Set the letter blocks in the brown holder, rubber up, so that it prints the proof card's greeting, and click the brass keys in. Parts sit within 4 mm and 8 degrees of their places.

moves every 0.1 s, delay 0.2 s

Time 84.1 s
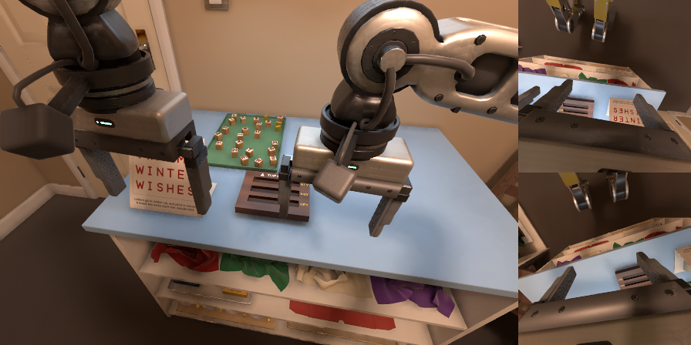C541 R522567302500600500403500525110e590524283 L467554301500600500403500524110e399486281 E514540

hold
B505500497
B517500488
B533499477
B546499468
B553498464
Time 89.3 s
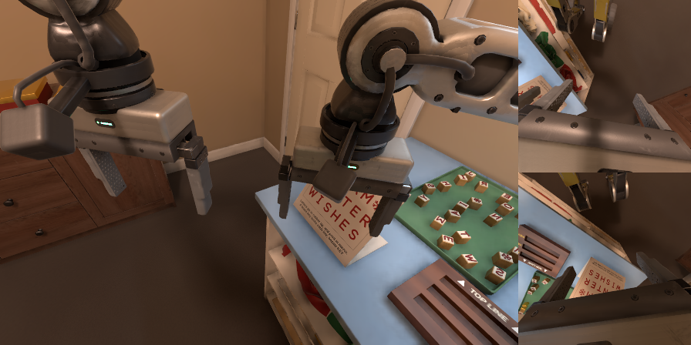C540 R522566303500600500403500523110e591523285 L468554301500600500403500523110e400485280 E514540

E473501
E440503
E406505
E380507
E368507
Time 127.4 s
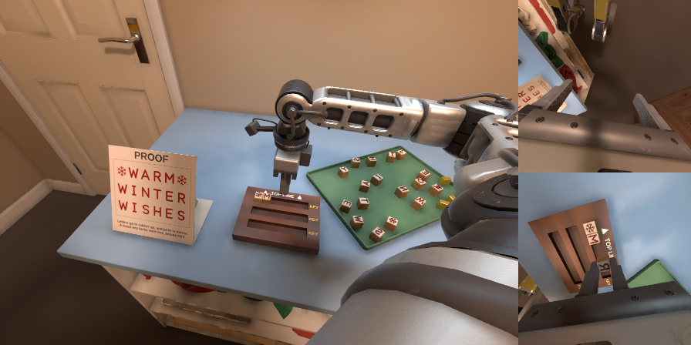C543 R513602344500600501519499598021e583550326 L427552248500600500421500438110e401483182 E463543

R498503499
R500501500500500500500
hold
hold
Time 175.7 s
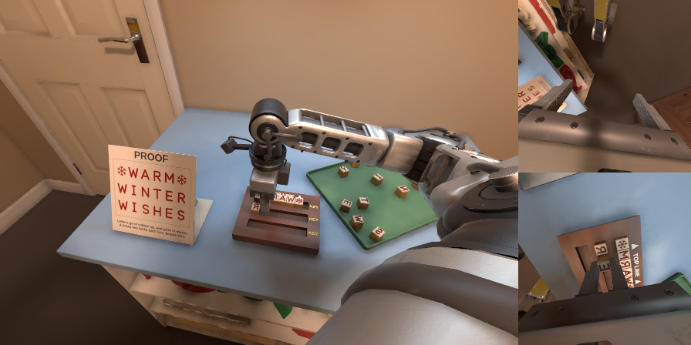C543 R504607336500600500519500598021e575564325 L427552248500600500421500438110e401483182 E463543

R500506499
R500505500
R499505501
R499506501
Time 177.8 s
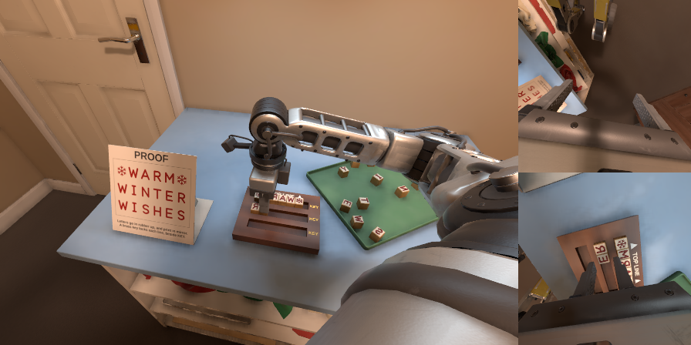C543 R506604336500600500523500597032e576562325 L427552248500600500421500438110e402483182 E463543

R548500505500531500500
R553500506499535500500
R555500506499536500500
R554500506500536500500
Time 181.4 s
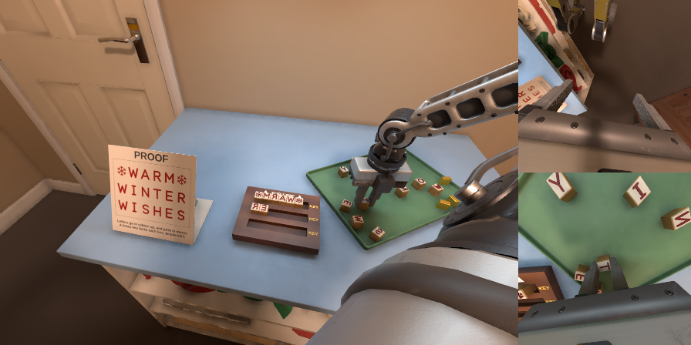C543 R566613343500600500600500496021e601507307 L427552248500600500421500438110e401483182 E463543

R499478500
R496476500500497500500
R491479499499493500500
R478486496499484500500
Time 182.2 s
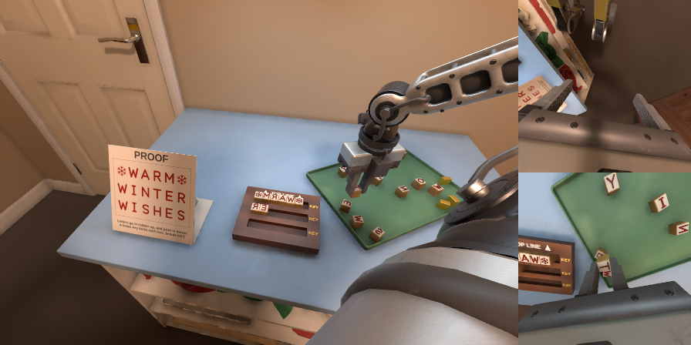C543 R551600341500600500595500531021e601506306 L427552248500600500421500438110e401483182 E463543

R454501493500467500500
R456500494500468501500e490581518
R455500493500468501500e477584517
R454501493500467500500e465573518
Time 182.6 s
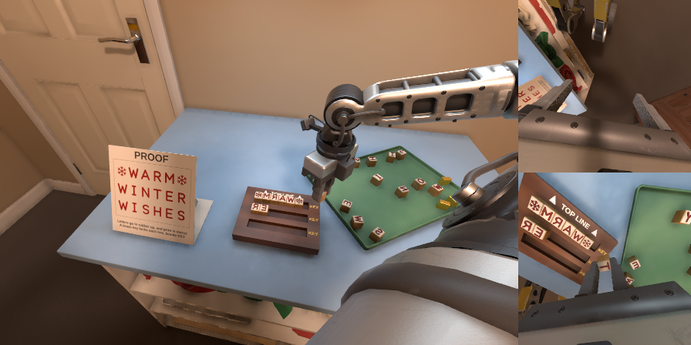C543 R531601338500600500567500574021e599535316 L427552248500600500421500438110e401483182 E463543

R456503493500468499500e458555518
R462504494500473500500
R475505496500482500500
R487505498500490500500
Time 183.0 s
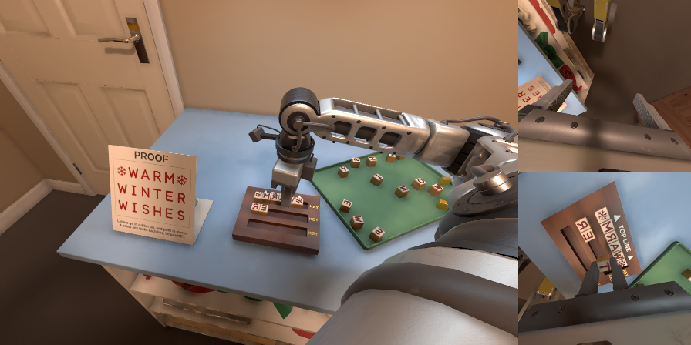C543 R513601335500600500527500596021e583559323 L427552248500600500421500438110e402483182 E463543

R495504499
hold
hold
hold
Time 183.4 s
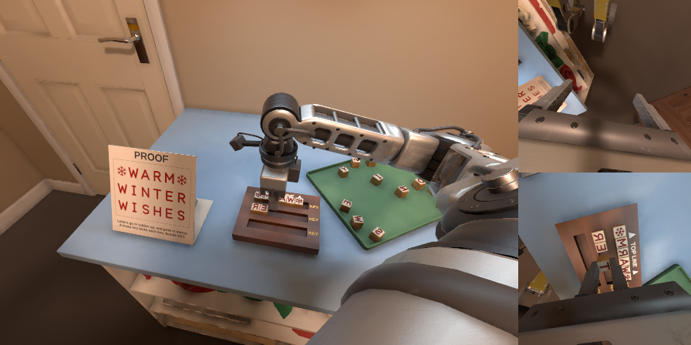C543 R509603335500600500518500598021e579562324 L427552248500600500421500438110e402483182 E463543

R500504500
R500507499
R500509499
R500509500
R500508500
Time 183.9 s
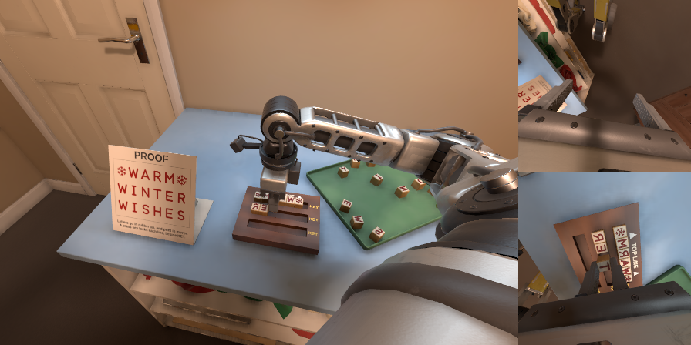C543 R509605334500600500518500598021e579562323 L427552248500600500421500438110e401483182 E463543

R500507500
R500506500
R500505500
R500505500
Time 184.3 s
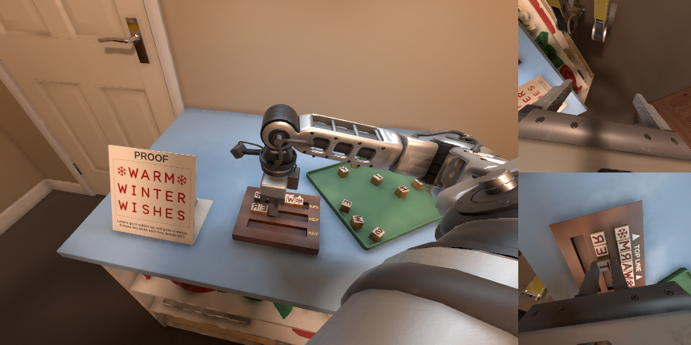C543 R509608334500600500518500598021e580563322 L427552248500600500421500438110e401483182 E463543

R499506500
R498505500
R498504500
hold
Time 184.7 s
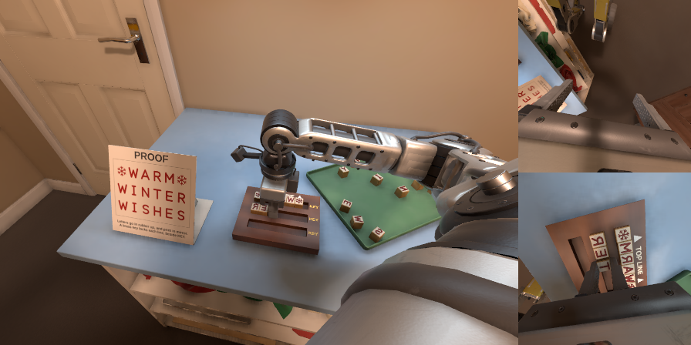C543 R509611334500600500519500598021e579564322 L427552248500600500421500438110e401483182 E463543

R500501500
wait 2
R500501500500500500514
R500501500500500500507
hold
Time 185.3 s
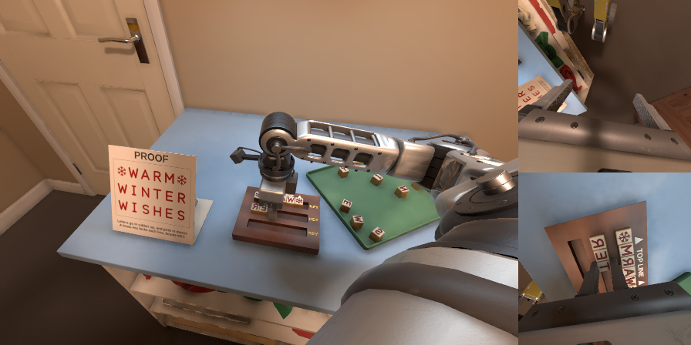C543 R509611335500600500519500598026e579564322 L427552248500600500421500438110e401483182 E463543

hold
R500498500
R500495500
R500489500
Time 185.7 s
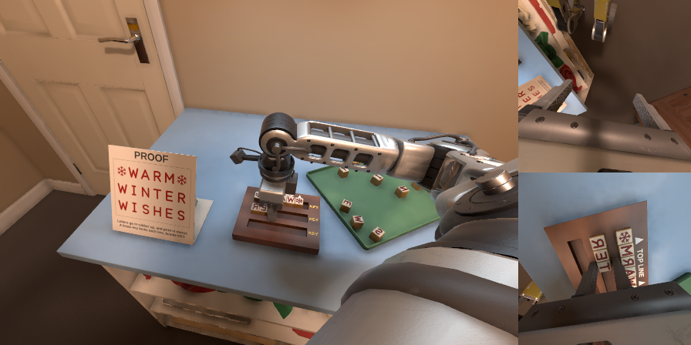C543 R509611334500600500518500598028e579564322 L427552248500600500421500438110e401483182 E463543

R500484500
R504483501500502500504
R512487503500504500500
R524493506500508500500
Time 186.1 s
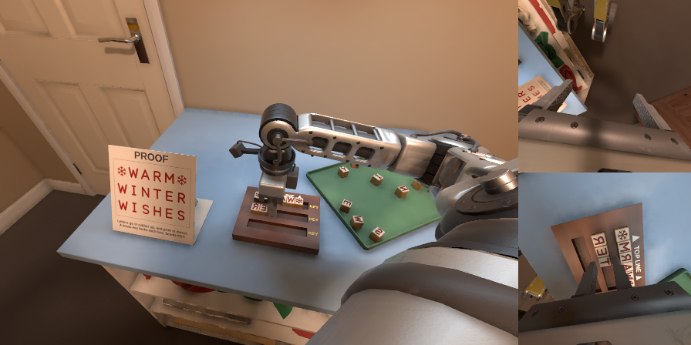C543 R509605335500600500520500598032e580562323 L427552248500600500421500438110e401483182 E463543

R538498508500514500500
R547500509500517500500
R551500510500518500500
R552500511500519500500
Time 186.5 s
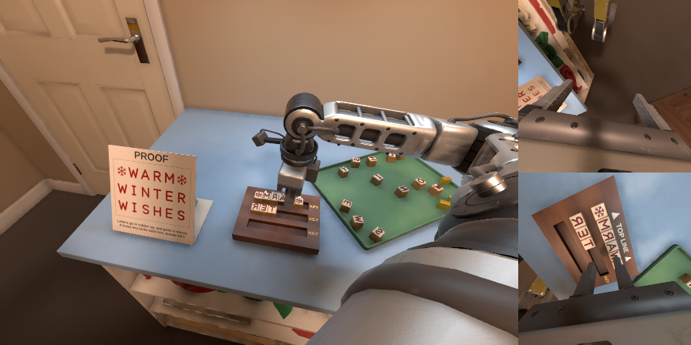C543 R524604338500600500537500593032e594548318 L427552248500600500421500438110e402483182 E463543

R553499512500520500500
R554499512500520500500
R555499513500520500500
R556499513500520500500
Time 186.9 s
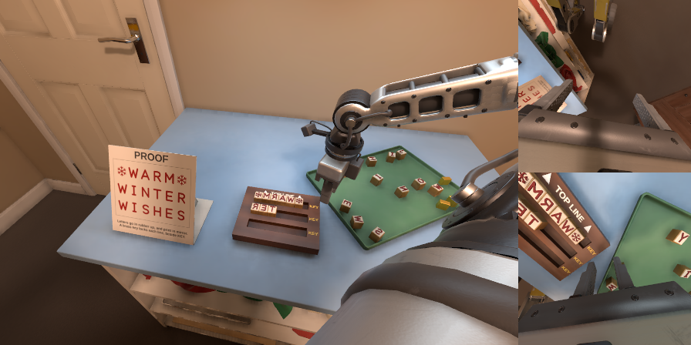C543 R547604343500600500563500578032e600513311 L427552248500600500421500438110e401483182 E463543

R556499512500520500500
R555500512500520500500
R555500512500520500500
R553501511500519499500
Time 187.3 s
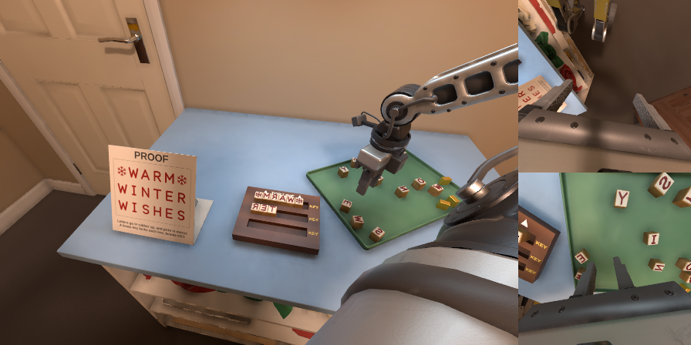C543 R571604349500600500583501555032e601501303 L427552248500600500421500438110e401483182 E463543

R548503510500517499500
R538504508500513500500
R524505505500508500500
R512505502500504499500
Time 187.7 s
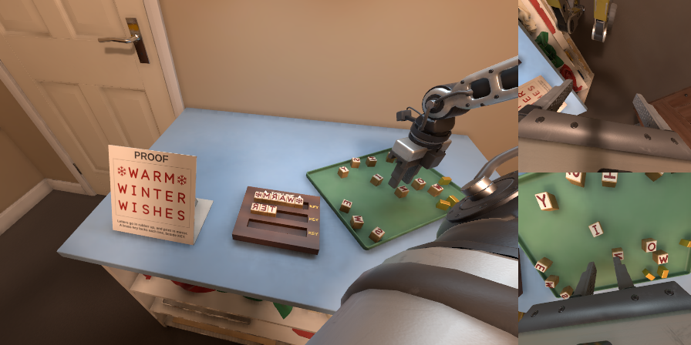C543 R591605353499600500594501533032e602501301 L427552248500600500421500438110e401483182 E463543

R505503500500502499500
R501502500
hold
hold
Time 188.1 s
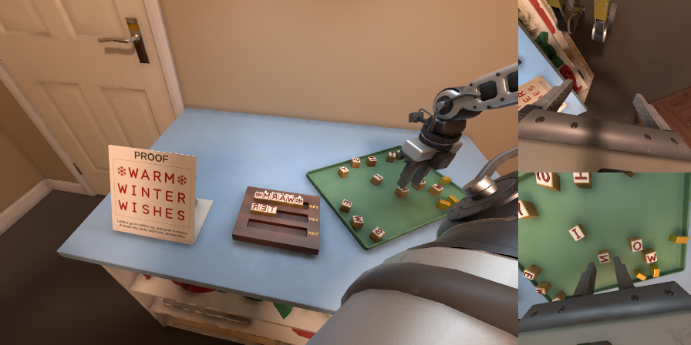C543 R595606354500600500596500529032e603502301 L427552248500600500421500438110e401483182 E463543

hold
R499503500
R499507500500499500500
R500511500
R500512500
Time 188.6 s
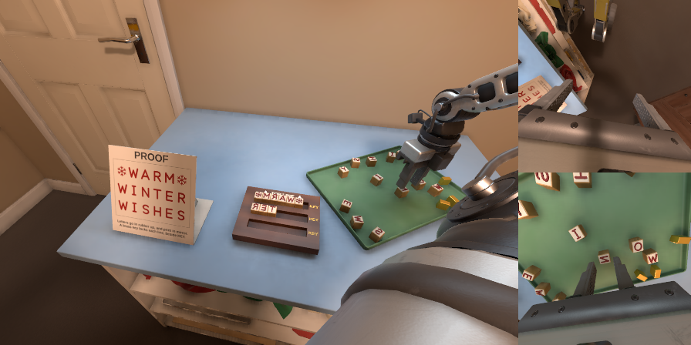C543 R594608354500600500596500529032e603503302 L427552248500600500421500438110e401483182 E463543

R500511500
R500510500
R500507500
R500504500
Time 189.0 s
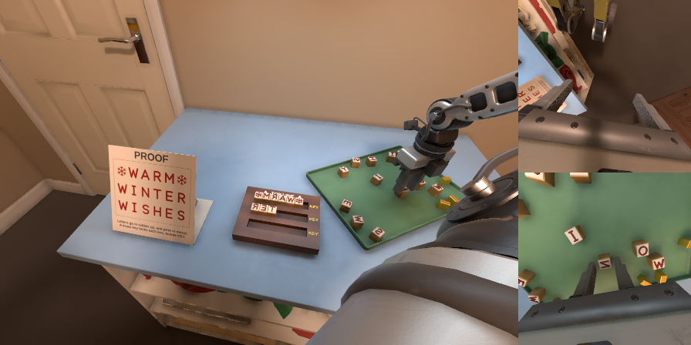C543 R594612354500600500596500530032e603506304 L427552248500600500421500438110e401483182 E463543

hold
hold
R500500500500500500480
hold
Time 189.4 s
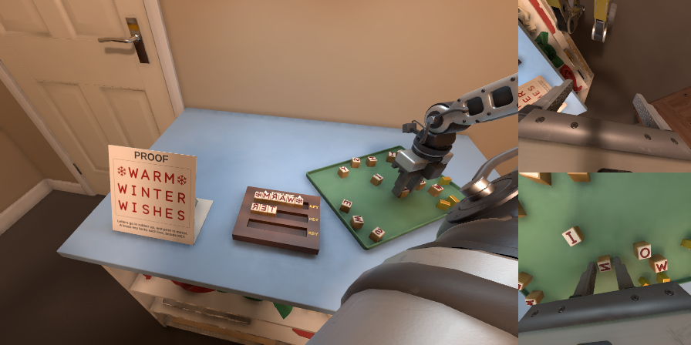C543 R594613354500600500596500530032e603507304 L427552248500600500421500438110e401483182 E463543

hold
hold
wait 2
R500496500
R500492500
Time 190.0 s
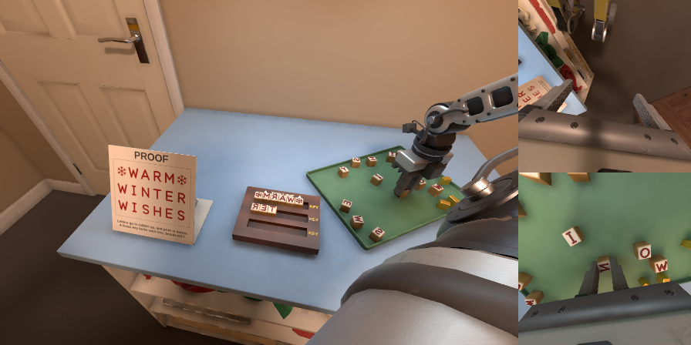C543 R594613354500600500596500530021e603507304 L427552248500600500421500438110e401483182 E463543

R500484500
R499478500
R496476499500498500500
R489479497500495500500e501489489
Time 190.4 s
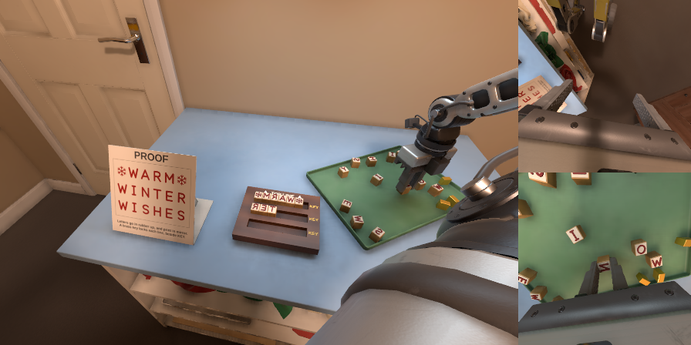C543 R594607354500600500596500529021e603503302 L427552248500600500421500438110e401483182 E463543

R474486494500490500500
R459493491500485500500
R448498488500480500500
R441500486500477501500
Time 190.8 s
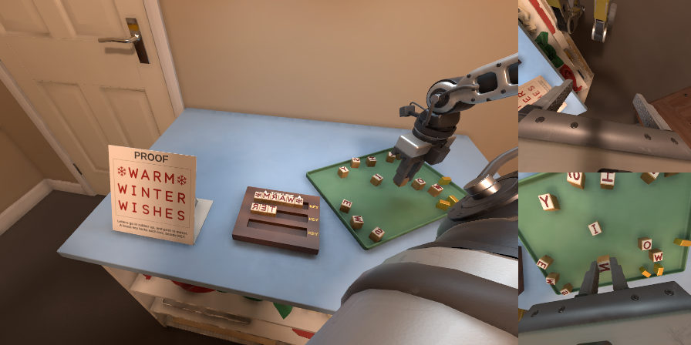C543 R584601351500600500590500543021e602499299 L427552248500600500421500438110e401483182 E463543

R437500484499476501500
R437500484499476500500
R437501485500476500500
R438501485500476501500
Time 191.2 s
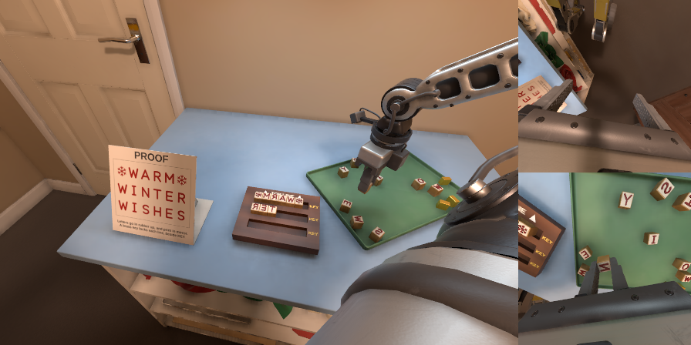C543 R557601344501600500569500572021e600503305 L427552248500600500421500438110e401483182 E463543

R448500488500480501500
R459500491500485501500
R465501492500487500500e495583511
R462502491500485500500e481589511
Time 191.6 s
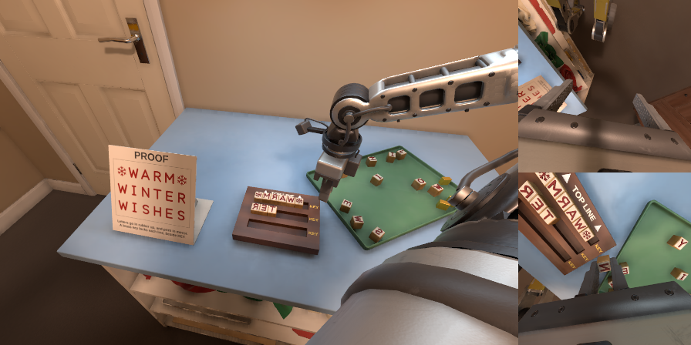C543 R535601339500600500545500589021e600525315 L427552248500600500421500438110e402483182 E463543

R455502490500483500500
R459504490500485500500
R472505493500489500500
R486505496500494500500
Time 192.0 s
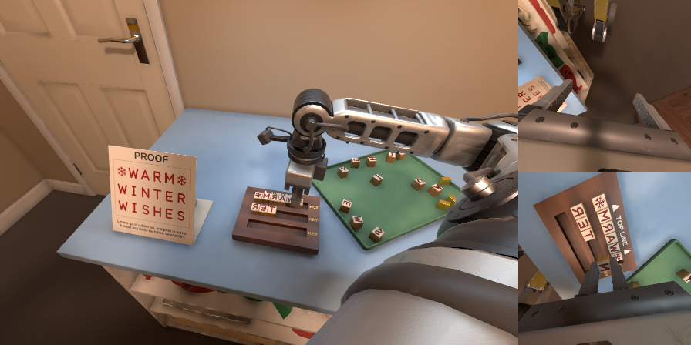C543 R517602335500600500524500597021e587558320 L427552248500600500421500438110e401483182 E463543

hold
R500502499
hold
R500500500
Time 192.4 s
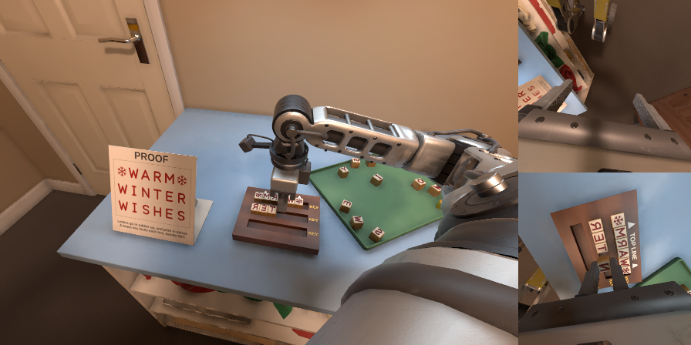C543 R514603333500600500518500598021e584561321 L427552248500600500421500438110e401483182 E463543

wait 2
R500504500
R500507501
R500509501
R500509500
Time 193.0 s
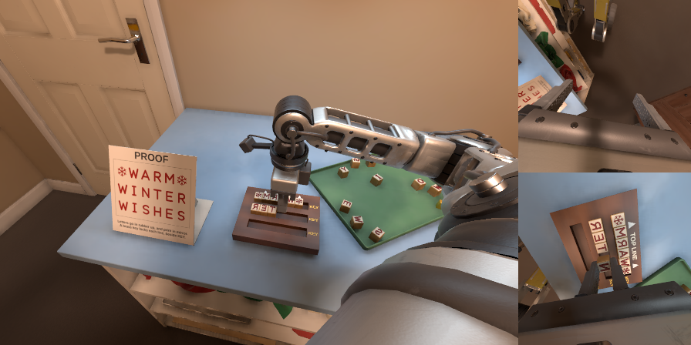C543 R514604334500600500519500598021e584562320 L427552248500600500421500438110e401483182 E463543

R500508499
R500507500
R500506500
R500505500
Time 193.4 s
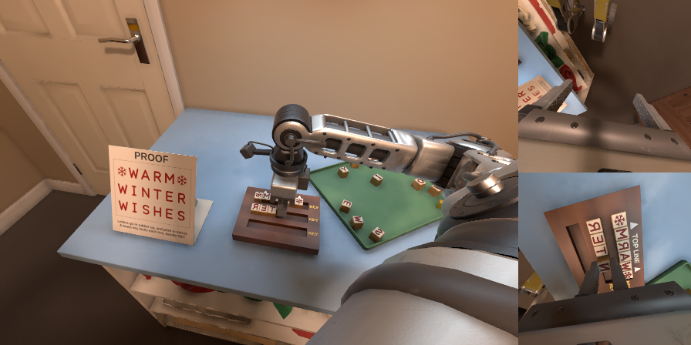C543 R514608334500600500519500598021e584563320 L427552248500600500421500438110e401483182 E463543

R499505500
R499505500
R498505500
R498504500
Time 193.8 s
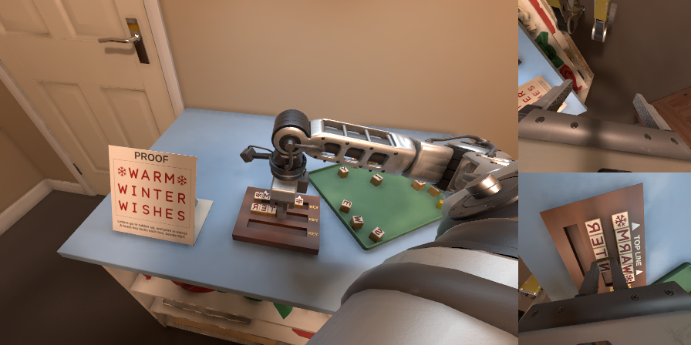C543 R514610334500600500519500598021e584563319 L427552248500600500421500438110e401483182 E463543

hold
hold
R500501501500500500514
R500501501500500500507
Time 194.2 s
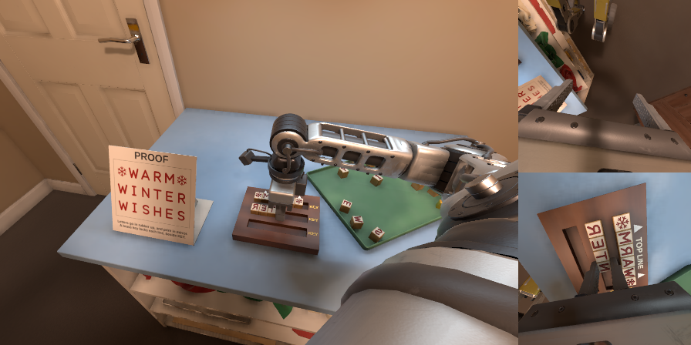C543 R513612334500600500519500598021e583564319 L427552248500600500421500438110e401483182 E463543

hold
R500500500
hold
R500496500
R500492500
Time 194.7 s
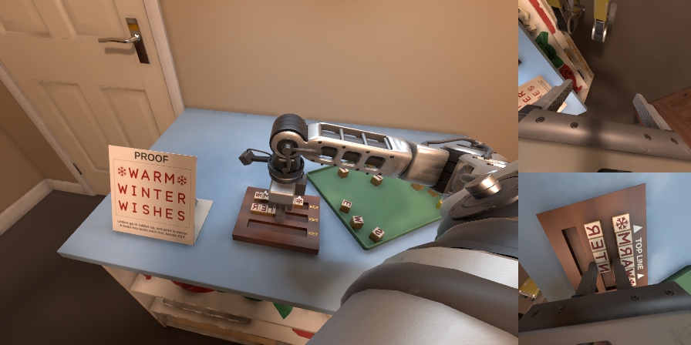C543 R513612334500600500519500598028e583564319 L427552248500600500421500438110e401483182 E463543

R500486500
R501483501500500500504
R507485505
R516491509500501500500
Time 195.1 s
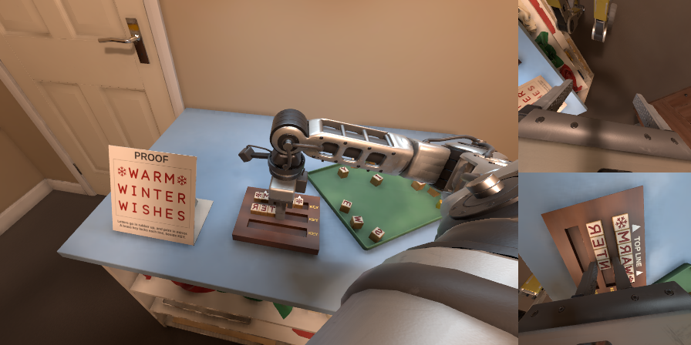C543 R513607334500600500519500598031e583562320 L427552248500600500421500438110e401483182 E463543

R529496517500502500500
R539499524500502500500
R546500529500503500500
R549500530500503500500
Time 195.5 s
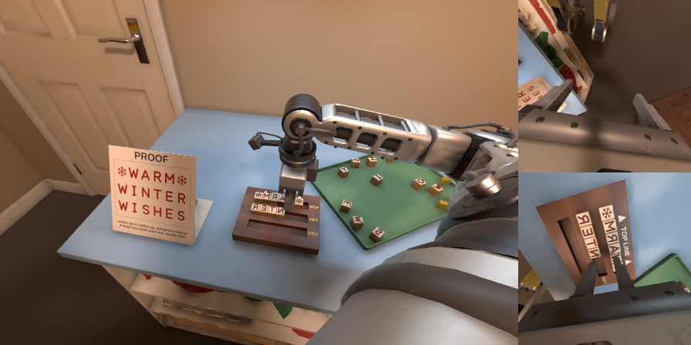C543 R522604340500600500520500598032e593551318 L427552248500600500421500438110e401483182 E463543

R550499531500503500500
R550499531500503500500
R550500531500503500500
R550500531501503500500
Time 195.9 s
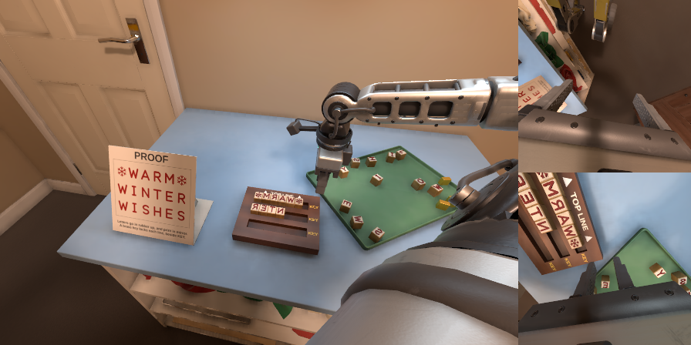C543 R543604353500600500525500597032e600523314 L427552248500600500421500438110e401483182 E463543

R550499531501503500500
R550500531500503500500
R550500531500503500500
R550501531500503499500
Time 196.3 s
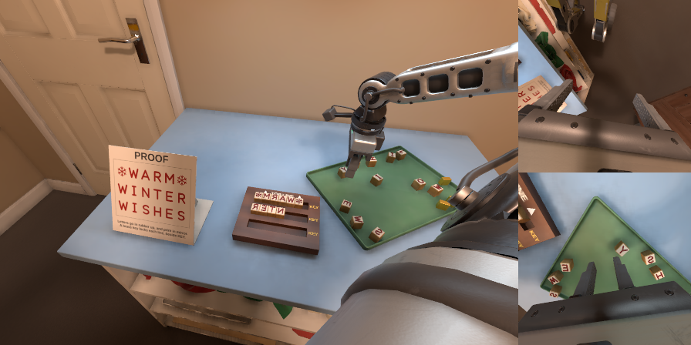C543 R565604367500600500529500596032e600516312 L427552248500600500421500438110e401483182 E463543

R550500531500503499500
R549501531500503499500
R546502528501503499500
R540504523500503499500
